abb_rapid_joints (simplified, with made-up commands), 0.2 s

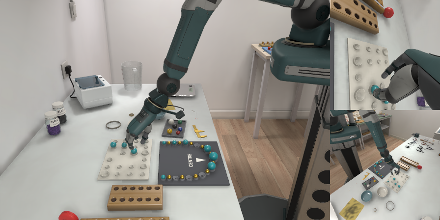R joints -37 64 94 -15 -30, 542 356 61, 23 -20 -95, 49 87 -7, 17, tips 15 25 124, 15 69 126, 6 44 74. Torso joints 769. Camera 172 1036 570, 33 -83 -44, -93 -36 -1
MoveAbsJ [-36.8,64.2,94.0,-15.3,-30.3], v10, fine, tool0;
g_MoveTo 16.7;
Set_thumb [14.7,24.6,124.4];
Set_index [15.3,68.9,125.6];
Set_middle [6.3,43.7,73.9];
Set_torso [769.4];

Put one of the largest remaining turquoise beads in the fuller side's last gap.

MoveAbsJ [-35.6,64.9,92.4,-14.2,-30.1], v80, fine, tool0;
Set_thumb [14.9,24.4,124.4];
Set_index [15.2,68.6,125.5];
Set_middle [6.2,43.9,73.3];
